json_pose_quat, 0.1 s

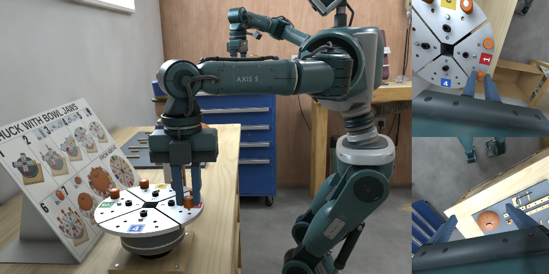R 402 -108 283, 0 0 -100, 0 100 0, 110. L 254 748 139, 0 0 -100, -97 -25 0, 19. Base. Camera 2 1263 403, 37 -89 -26, -93 -36 -6
{"right": {"position": [0.402, -0.108, 0.283], "rotation": [0.000, -0.001, -1.000, 0.000], "gripper": 0.110}, "left": {"position": [0.254, 0.748, 0.139], "rotation": [0.000, -0.790, 0.613, 0.000], "gripper": 0.019}, "base": [0.000, 0.000, 0.000]}

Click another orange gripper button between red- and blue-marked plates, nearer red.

{"left": {"position": [0.254, 0.748, 0.135], "gripper": 0.000}}
